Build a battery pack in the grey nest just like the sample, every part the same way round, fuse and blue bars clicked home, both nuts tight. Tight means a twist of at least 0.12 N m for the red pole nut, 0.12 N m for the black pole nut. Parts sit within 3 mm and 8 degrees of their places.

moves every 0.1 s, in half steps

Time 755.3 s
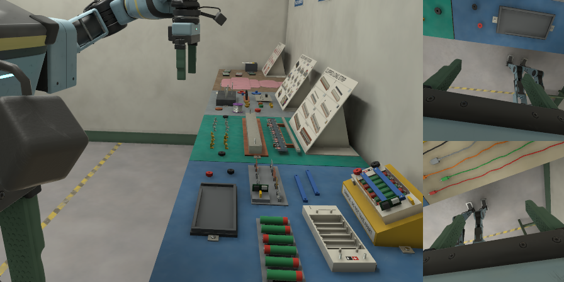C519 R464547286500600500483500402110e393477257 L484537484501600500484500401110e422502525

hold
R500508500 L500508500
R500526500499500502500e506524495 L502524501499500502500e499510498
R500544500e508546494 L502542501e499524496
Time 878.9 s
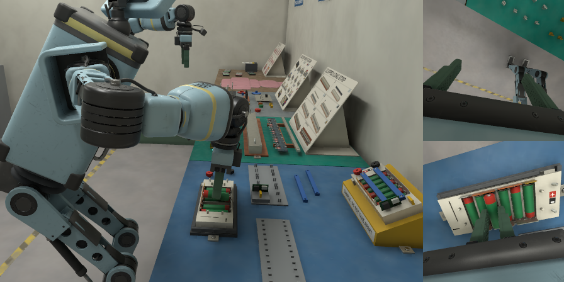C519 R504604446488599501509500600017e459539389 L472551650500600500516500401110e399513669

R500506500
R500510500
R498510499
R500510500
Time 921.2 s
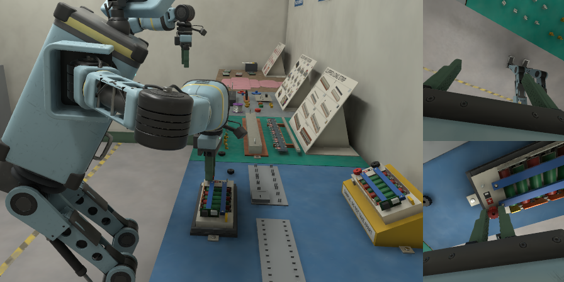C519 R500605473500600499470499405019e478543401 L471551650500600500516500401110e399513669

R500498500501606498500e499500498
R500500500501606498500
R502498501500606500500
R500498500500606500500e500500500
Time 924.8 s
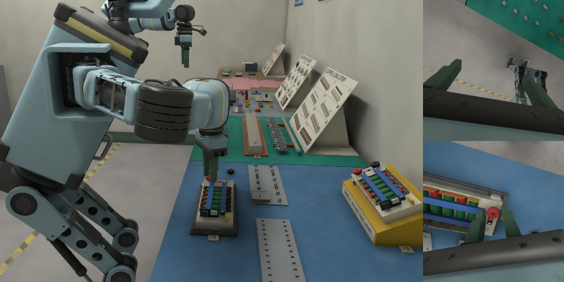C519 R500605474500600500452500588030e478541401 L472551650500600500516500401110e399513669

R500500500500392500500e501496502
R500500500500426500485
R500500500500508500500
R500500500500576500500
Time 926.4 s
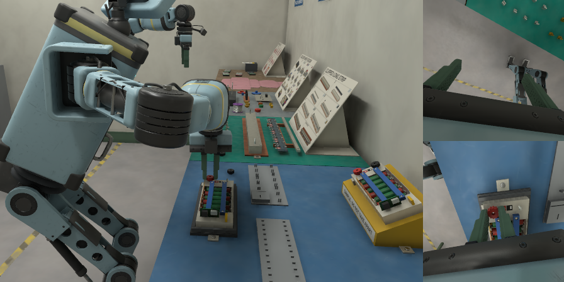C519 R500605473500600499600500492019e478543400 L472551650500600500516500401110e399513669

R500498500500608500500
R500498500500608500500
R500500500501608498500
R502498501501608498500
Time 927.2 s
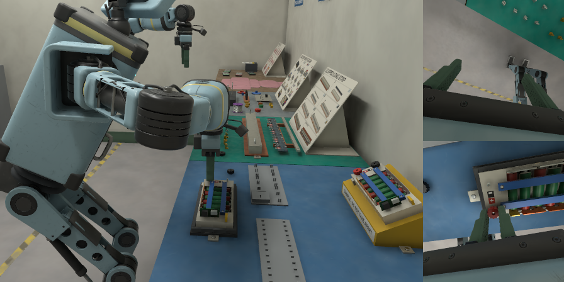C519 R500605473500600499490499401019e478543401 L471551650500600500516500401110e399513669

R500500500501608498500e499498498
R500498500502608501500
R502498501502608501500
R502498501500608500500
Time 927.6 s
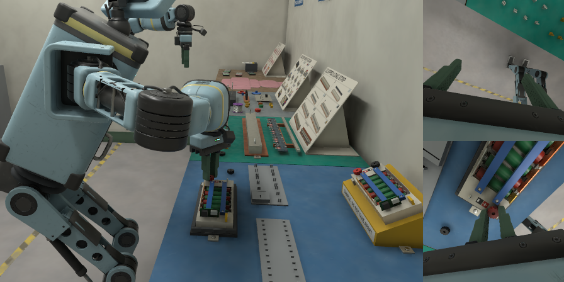C519 R500605474499600500421499438019e478544400 L471551650500600500516500401110e399513669

R500500500501608498500e499500502
R500500500501592498500
R500498500500550500500
hold
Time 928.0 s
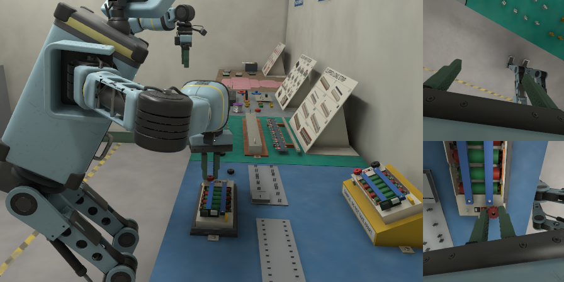C519 R500605474500600500401499486019e478544400 L472551650500600500516500401110e399513669

R500498500500502500500
hold
hold
hold
R500498500500456500510
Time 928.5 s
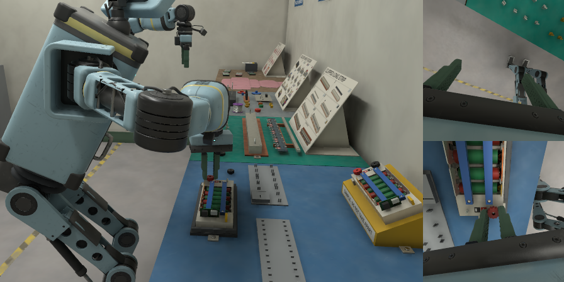C519 R500605474500600500402500483022e478544400 L472551650500600500516500401110e399513669

R500498500500410500500
R500500500500392500500e502492501
R500502500500392500500
R500500500498392499500
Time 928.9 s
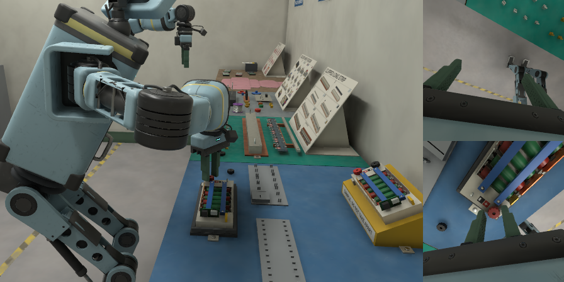C519 R500605474500600500443500418029e478543400 L472551650500600500516500401110e399513669

R500500500498392499500
R500500500500392500500
R500500500499392502500e501490498
R500500500499394502500
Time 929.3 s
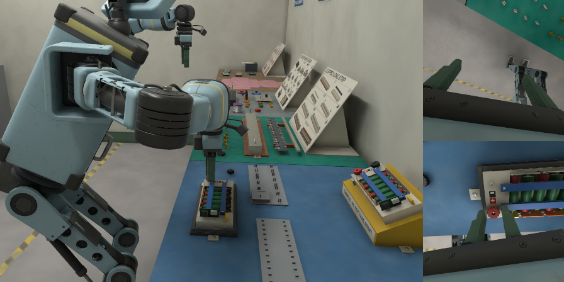C519 R500605473500600499519499402029e478543400 L471551650500600500516500401110e399513669

R500500500500394500500
R500500500500392500500
R500500500500392500500
R500500500500392500500e500494500
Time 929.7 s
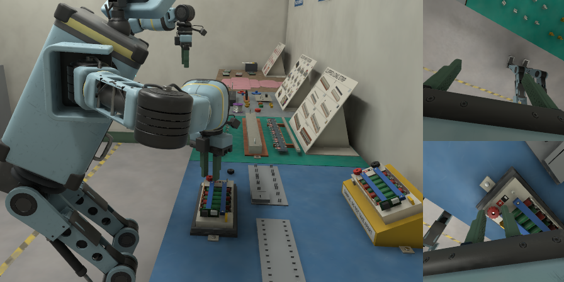C519 R500605474500600500583500444029e478543400 L471551650500600500516500401110e399513669

R500500500500392500500
R500500500498392499500
R500500500498392499500
R500500500500392500500e500492500
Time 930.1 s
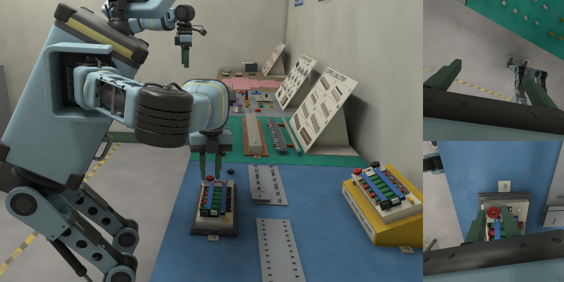C519 R500605474500600500598500521029e478542401 L472551650500600500516500401110e399513669

R500500500500392500500
R500500500500392500500
R500500500500392500500
R500500500500392500500e500494500
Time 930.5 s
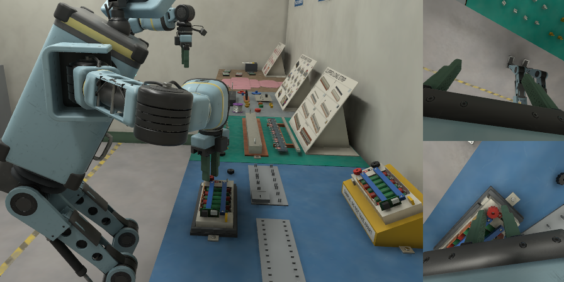C519 R500605474500600500553500585029e478542400 L472551650500600500516500401110e399513669

R500500500500392500500
R500500500500392500500
R500500500498392499500
R500500500498392499500e502496501
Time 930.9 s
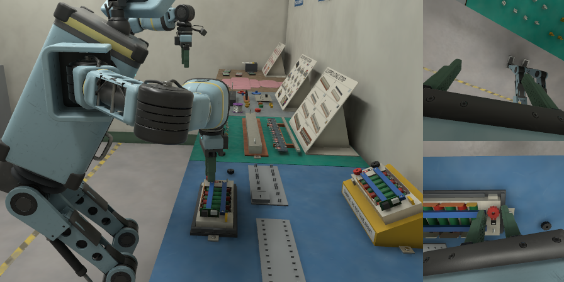C519 R500605474500600500477500597029e478541400 L472551650500600500516500401110e399513669

R500500500500392500500
R500500500500392500500
R500500500499408502486
R500500500500480500500e502492501
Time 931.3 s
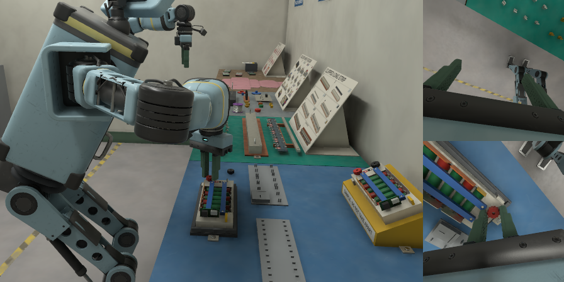C519 R500605474500600500421500561020e478541401 L471551650500600500516500401110e399513669

R500500500500560500500
R500500500500600500500
R500500500500608500500
R500500500500608500495
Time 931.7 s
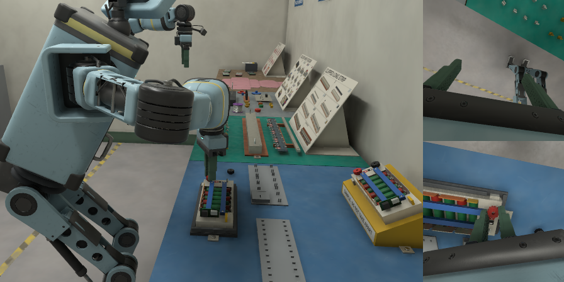C519 R500605474500600500479500598019e478541401 L472551650500600500516500401110e399513669

R500500500500608500500e500498500
R500500500501608498500
R500500500501608498500
R500500500500608500500
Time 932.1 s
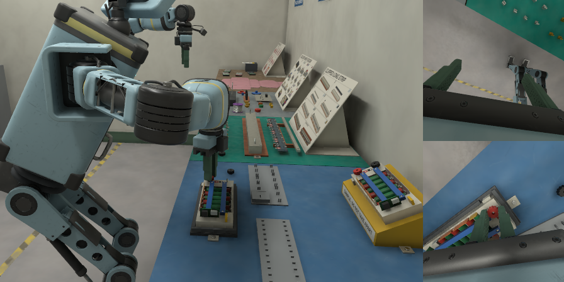C519 R500605473500600500556500583019e478541400 L472551650500600500516500401110e399513669

R500500500502608501500e499502502
R499500502502608499500
R499500502501608498500
R500500500500608500500e500502500
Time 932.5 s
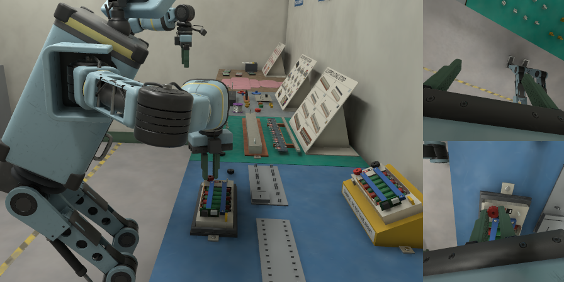C519 R500605473500600500598500518019e478542400 L472551650500600500516500401110e399513669

R500500500500608500500
R500500500500608500500
R500500500500608500500e501496498
R500500500501608498500
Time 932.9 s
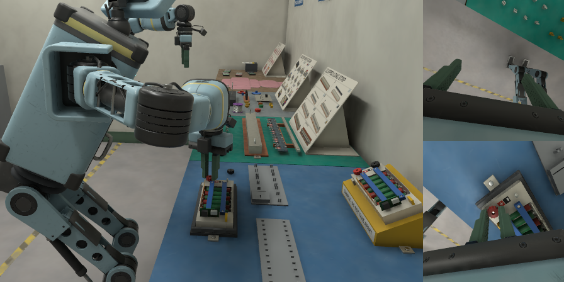C519 R500605474500600499582500442019e478542401 L471551650500600500516500401110e399513669

R502500501501608498500
R502500501500608500500
R502498501500608500500
R502498499501608498500e498500499
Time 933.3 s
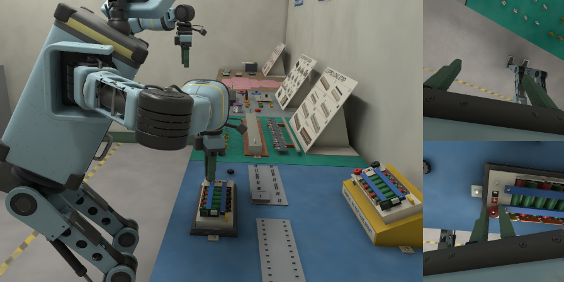C519 R500605474500600499516499401019e478544401 L471551650500600500516500401110e399513669

R502500499501608498500
R502500499501608498500
R502498501501608498500e500500500
R502498501501608498500
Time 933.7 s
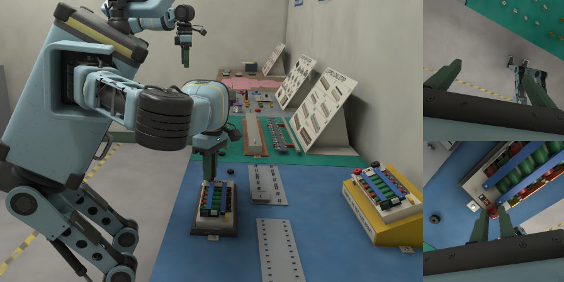C519 R500605474500600499440499420019e478544401 L472551650500600500516500401110e399513669

R502498501501608498500
R502500499501608498500e499498498
R502500499501600498500
R501498498501564498500
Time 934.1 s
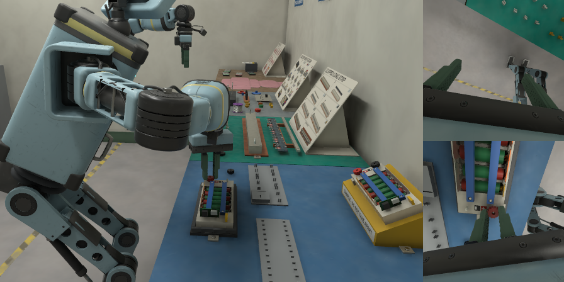C519 R500605474499600500402499481019e478544401 L471551650500600500516500401110e399513669

hold
R500498500500504500500
hold
hold
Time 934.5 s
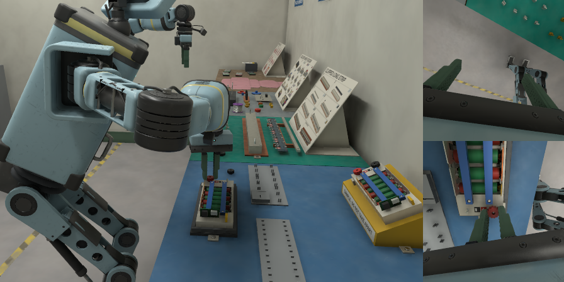C519 R500605473499600500401499486019e478544400 L472551650500600500516500401110e399513669

R500500500500456500511
R500500500500412500500
R500500500500392500500
R500500500500392500500e501494502
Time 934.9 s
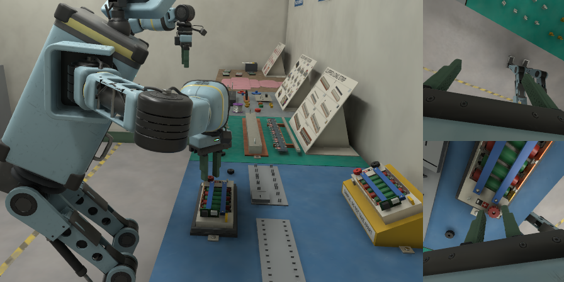C519 R500605473500600500428500431030e478544400 L472551650500600500516500401110e399513669

R500500500500392500500
R500500500500392500500
R500500500498392499500e502494501
R500500500498392499500
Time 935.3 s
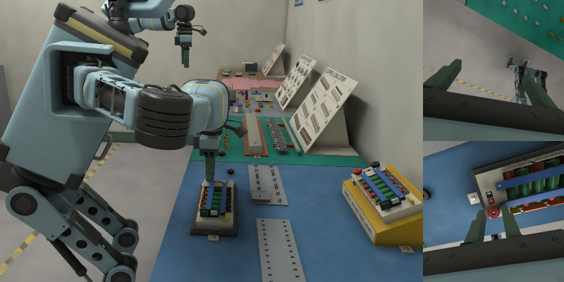C519 R500605473500600499499499400030e478543400 L472551650500600500516500401110e399513669

R500500500500392500500
R500500500499392502500
R500500500500392500500e501494502
R500500500500392500500
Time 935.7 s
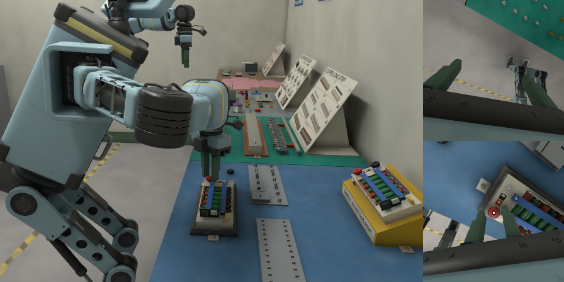C519 R500605474500600500571500429030e478543400 L472551650500600500516500401110e399513669

R500500500500392500500
R500500500500394500500
R500500500498394499500e502494501
R500500500498392499500
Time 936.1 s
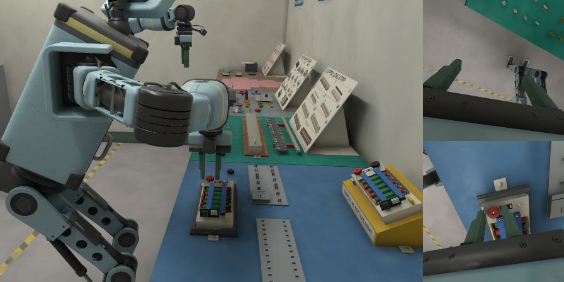C519 R500605474501600500600499501030e478542400 L472551650500600500516500401110e399513669

R500498500500392500500
R500500500499392502500
R500500500500392500500e501494502
R500500500500392500500
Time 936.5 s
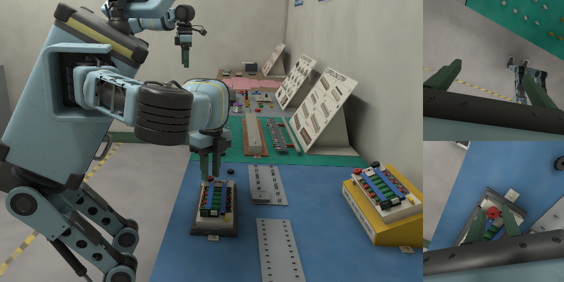C519 R500605474500600500569500572030e478541400 L472551650500600500516500401110e399513669

R500500500500392500500
R500500500500392500500
R500500500500392500500e501496502
R500500500500392500500
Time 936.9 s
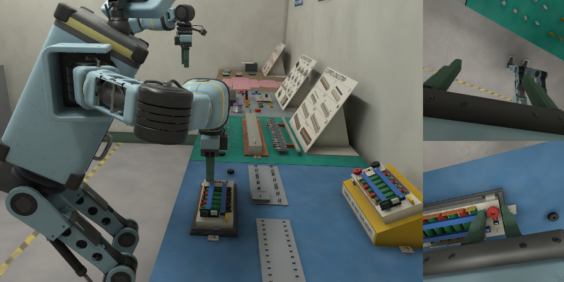C519 R500605474500600500496500600030e478541400 L472551650500600501516500401110e399513669

R500500500500392500500
R500500500500392500500e501496502
R500500500500392500500
R500500500500408500485
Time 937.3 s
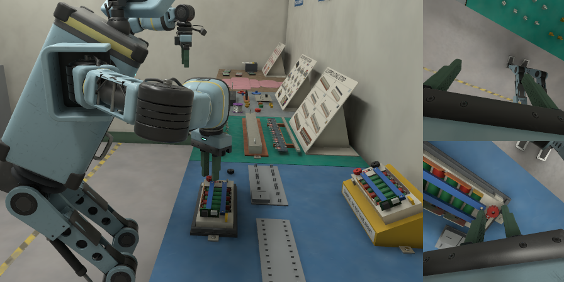C519 R500605474500600500426500568030e478540401 L472551650500600500516500401110e399513669

R500502500500482500500
R500500500500560500500e501496502
R500500500500600500500
R500500500500608500500
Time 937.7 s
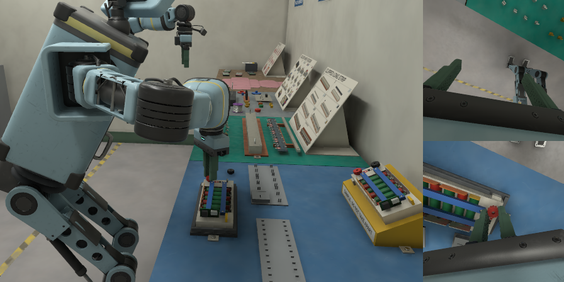C519 R500605473500600500460500592019e478540401 L472551650500600500516500401110e399513669

R500500500500608500495
R500500500500608500500e500502500
R500500500500608500500
R500500500501608498500
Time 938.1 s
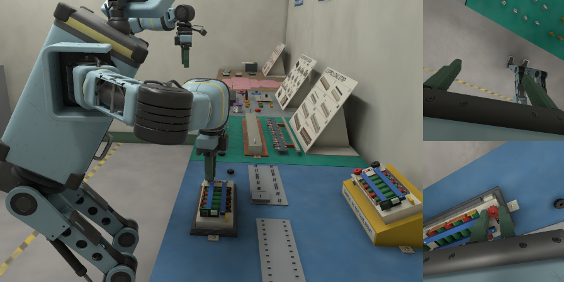C519 R500605473500600500538500592019e478541400 L471551650500600500516500401110e399513669

R499500502501608498500e500500500
R499500502500608500500
R500500500500608500500
R500500500500608500500e501498498
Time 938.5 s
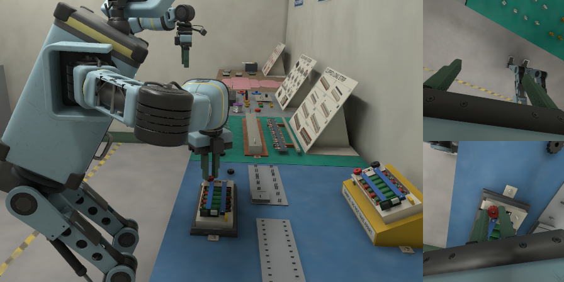C519 R500605473500600500593500537019e478542400 L472551650500600500516500401110e399513669

R500500500500608500500
R500500500500608500500
R500500500501608498500
R500500500501608498500
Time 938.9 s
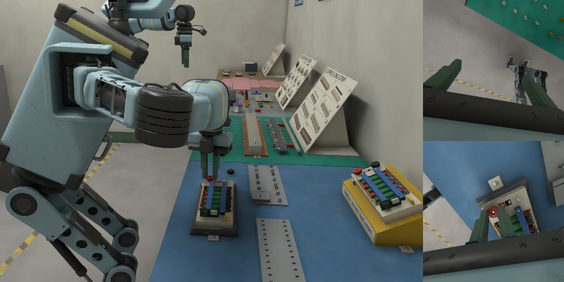C519 R500605473500600499591499459019e478542401 L472551650500600500516500401110e399513669

R500500500500608500500e500500500
R502500501500608500500
R502500501501608498500
R502500501501608498500e499502498
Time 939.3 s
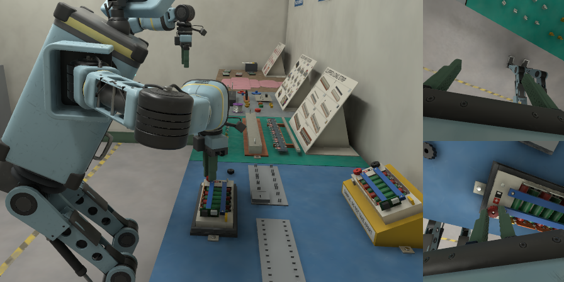C519 R500605474500600499535499406019e478543401 L471551650500600500516500401110e399513669

R502500499501608498500
R502500499500608500500
R502500499500608500500e499496496
R502498499501608498500
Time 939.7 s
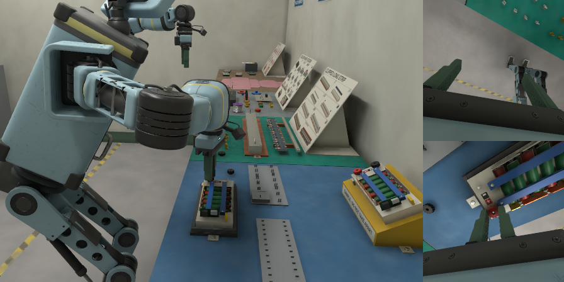C519 R500605474499600499457499410019e478543401 L471551650500600500516500401110e399513669

R502498499501608498500
R502500499501608498500
R502500499501608498500
R502498501501600498500e500498500
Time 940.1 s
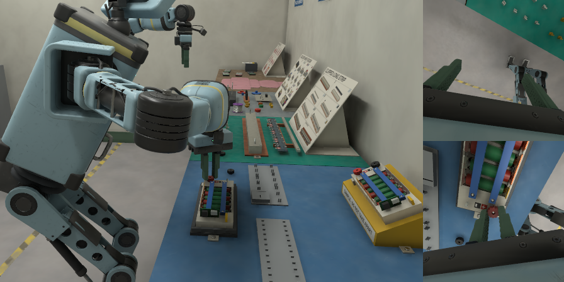C519 R500605474500600500406499467019e478545400 L471551650500600500516500401110e399513669

R502498501500564500500
R500498500500524500500
hold
hold
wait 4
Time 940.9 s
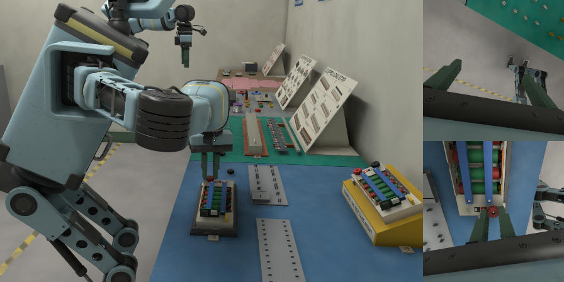C519 R500605474500600500401499485019e478544400 L472551650500600500516500401110e399513669

hold
R500500500500500500511
R500500500500494500500
R500500500500456500500
R498500499500416500500
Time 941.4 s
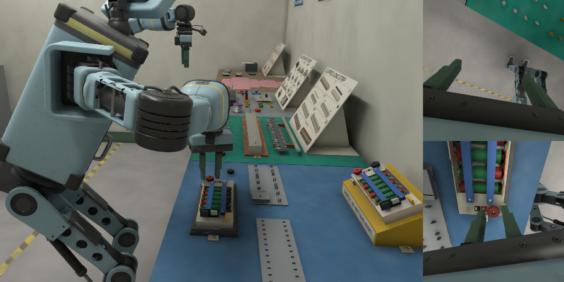C519 R500605474500600500404500473030e478544400 L471551650500600500516500401110e399513669

R499500498500396500500
R501500498500392500500e500492500
R500500500500392500500
R500500500500392500500
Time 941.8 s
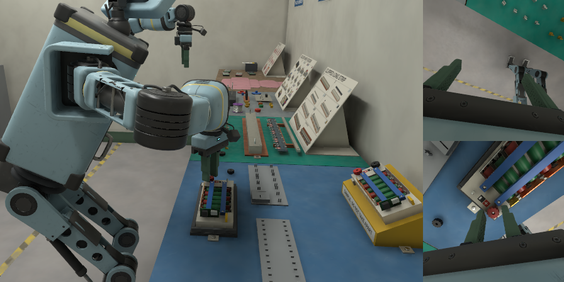C519 R500605473500600500451500413030e478543400 L471551650500600500516500401110e399513669

R500500500500392500500
R500500500498392499500e503496503
R500500500498392499500
R500500500500392500500
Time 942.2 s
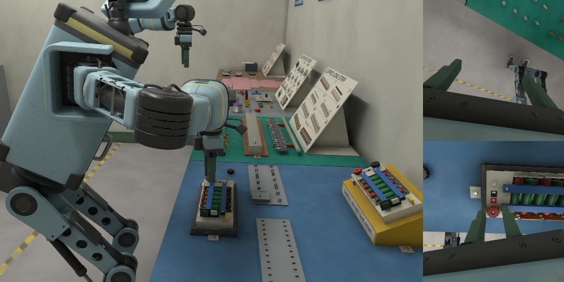C519 R500605473500600499528499404030e478543400 L472551650500600500516500401110e399513669

R500500500500392500500e500492500
R500500500500392500500
R500500500500392500500
R500500500500394500500
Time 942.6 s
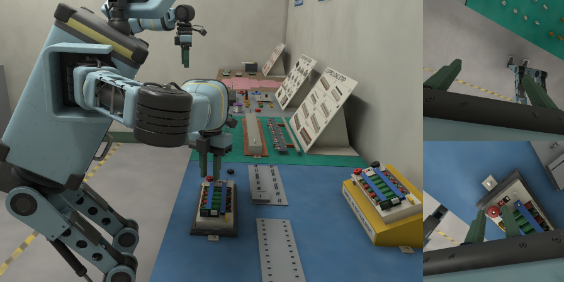C519 R500605473500600500589500454030e477542400 L471551650500600500516500401110e399513669

R500500500498394499500
R500500500498392499500e503492503
R500500500500392500500
R502500501500392500500
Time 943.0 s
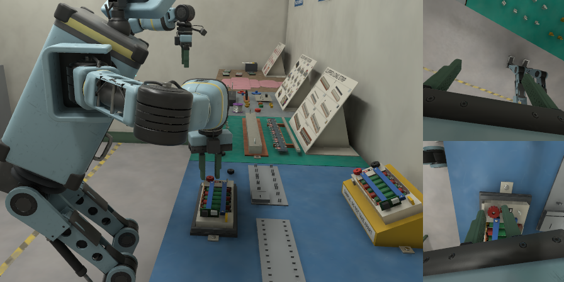C519 R500605473501600500595499531030e478541400 L472551650500600500516500401110e399513669

R500500500500392500500
R500500500498392499500e502492501
R498500499498392499500
R500500500500392500500
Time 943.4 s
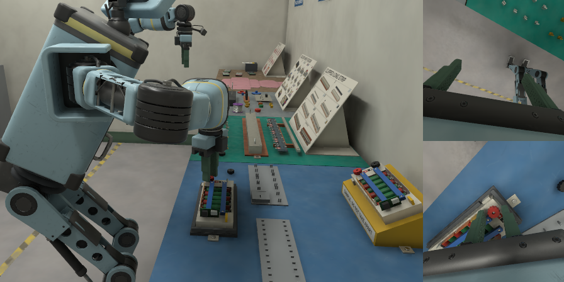C519 R500605473501600500544500590030e478541400 L472551650500600500516500401110e399513669

R500502500499392502500
R500500500499392502500
R500500500500392500500e501494502
R500500500500392500500
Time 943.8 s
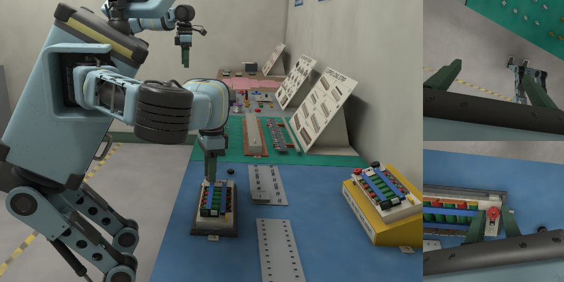C519 R500606473500600500467500594030e478541400 L472551650500600500516500401110e399513669

R500500500500392500500
R500500500500406500481
R500500500500478500500
R500500500500556500500e500498500
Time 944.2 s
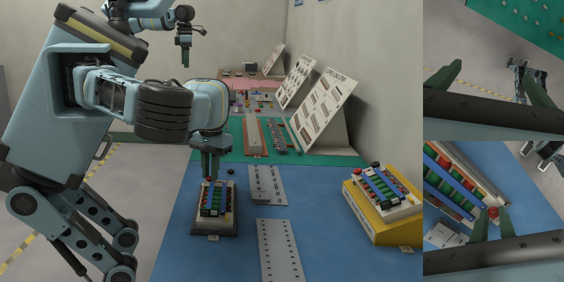C519 R500606473500600500423500564019e478541400 L472551650500600500516500401110e399513669

R500500500500594500500
R500500500500600500500
R500500500500600500500e501500502
R500500500500602500500
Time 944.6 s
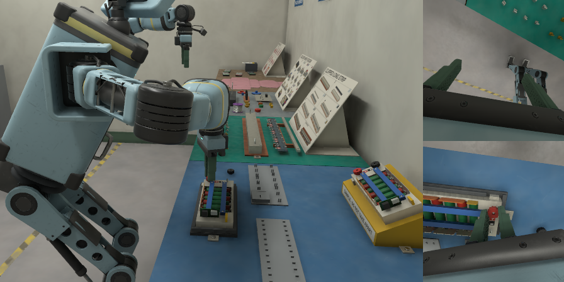C519 R500606473500600500483500599018e478541400 L472551650500600500516500401110e399513669

R500500500501602498500
R500500500501600498500
R500500500500600500500e501496498
R500500500500600500500
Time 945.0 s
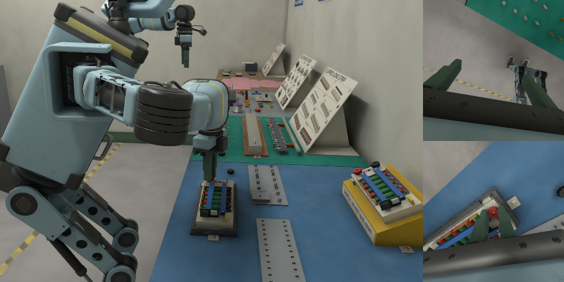C519 R500606473500600500555500584018e478541400 L472551650500600500516500401110e399513669

R500500500500600500500
R500500500500600500500
R500498500500602500500
R500498500501602498500e499496498
